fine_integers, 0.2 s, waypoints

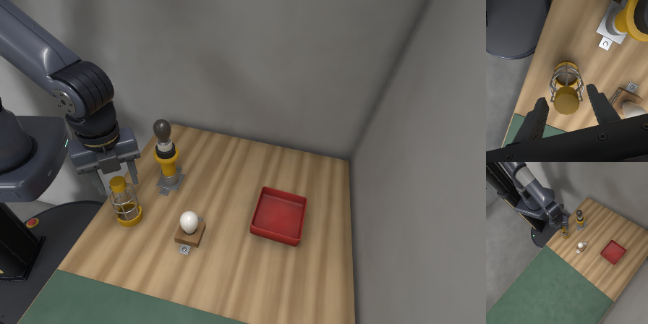R 413 -175 129, 0 0 -100, 91 41 0, 55. Camera 614 -573 604, 10 69 -72, 99 -7 7
41320,-17462,12934,17095,26351,-16,5528

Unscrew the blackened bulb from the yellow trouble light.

41406,-17321,14800,17441,26128,-21,6228
